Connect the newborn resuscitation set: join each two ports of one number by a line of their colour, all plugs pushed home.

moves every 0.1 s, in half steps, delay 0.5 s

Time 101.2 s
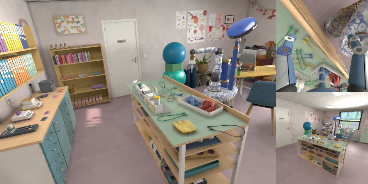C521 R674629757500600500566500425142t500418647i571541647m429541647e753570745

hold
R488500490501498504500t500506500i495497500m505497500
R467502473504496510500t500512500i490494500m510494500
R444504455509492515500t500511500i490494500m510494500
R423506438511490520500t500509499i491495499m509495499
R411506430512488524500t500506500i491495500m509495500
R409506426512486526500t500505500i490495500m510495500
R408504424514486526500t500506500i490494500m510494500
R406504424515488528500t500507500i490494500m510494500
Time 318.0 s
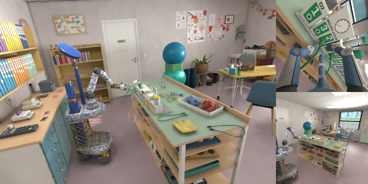C521 R449681766589536529543453423028t500478647i519511646m481511647e358594715

R500482500e503484495
R500472498e502472498
R500462500e500462500
R500452500e496456499
R500448500e493454497
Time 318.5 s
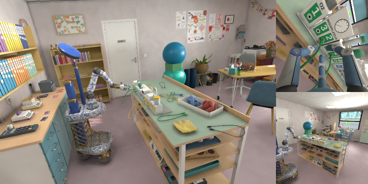C521 R448681766589536528543453423029t500478647i519511646m481511647e357594715

R500452500e496456499
R500458500e498458500
R500460500e500460500
R500462500e502460500
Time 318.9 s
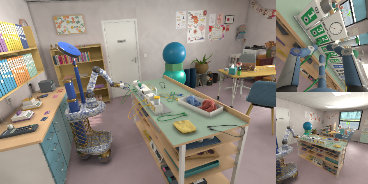C521 R448676766589536528543453423029t500478647i519511646m481511647e357588714

R500460500e502460500
R500460500e500460500
R500458500e498460500
R500462500e500460502
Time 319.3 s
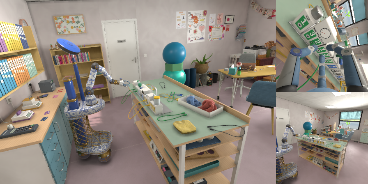C521 R448664766589536528543453423029t500478647i519511646m481511647e356578714

R500460500e502460500
R500458500e500458500
R500458500e500458500
R500460500e500460500
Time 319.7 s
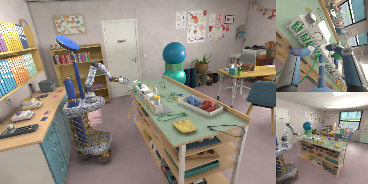C521 R448657766589536528543453423029t500478647i519511646m481511647e356570714

R500462500e502462500
R500466500e504462501
R500476500e511466504
R500488500e509480503
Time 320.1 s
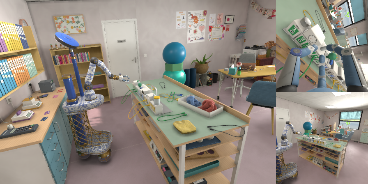C521 R448646766589536528543453423029t500478647i519511646m481511647e356560714

hold
hold
hold
hold
